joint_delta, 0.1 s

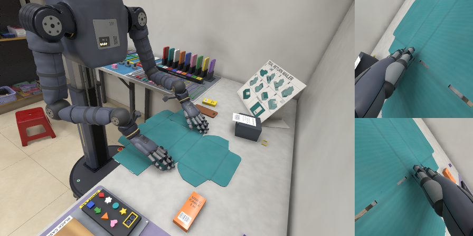R joints -1 7 -11 107 2 -62 -4, 504 -174 828, 14 -11 -98, 96 26 11, 29, tips 56 104 75, 27 143 97, 5 153 102, -17 145 97, -40 121 88. L joints 6 19 -23 104 9 -60 5, 520 159 828, 15 9 -98, -93 36 -10, 29, tips 56 -104 75, 27 -143 97, 4 -153 102, -17 -145 97, -40 -121 88. Torso joints 777. Base. Camera 818 -591 1414, -38 74 -56, 85 52 12

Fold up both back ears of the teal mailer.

R537556481499565481504496t500500500i501494506m501499502l500502497 L515509500541524441494496t499501501i501505505m501501502r500500500l500498497 B500500500
